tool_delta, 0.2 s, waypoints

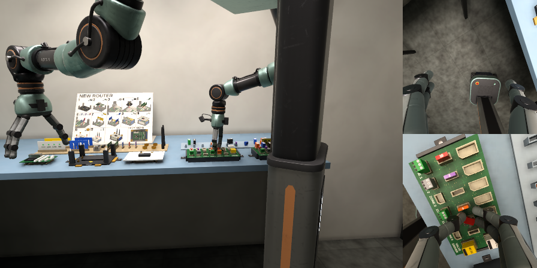R 61 287 1044, -6 100 2, 23 0 97, 12, tips 0 -15 145, 12 12 146, -12 15 147. L -459 179 678, 0 100 0, 49 0 87, 126, tips 0 75 145, 12 -74 147, -12 -74 147. Base. Camera 334, 0 21 98, 100 1 0

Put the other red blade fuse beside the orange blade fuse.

R499502500498501523488t500503499i500500500m500496499 L500500500 B500500500
